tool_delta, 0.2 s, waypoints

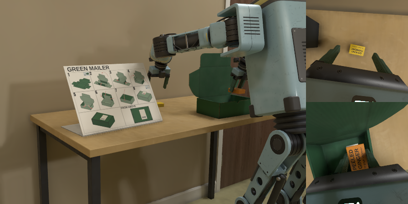R 446 256 1795, -21 93 32, 83 0 56, 49. L 22 263 1902, -16 93 33, 90 1 43, 98. Base. Camera 379, 0 18 98, 100 -1 0

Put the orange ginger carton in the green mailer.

R509450506500500499497 L499500500 B500500500
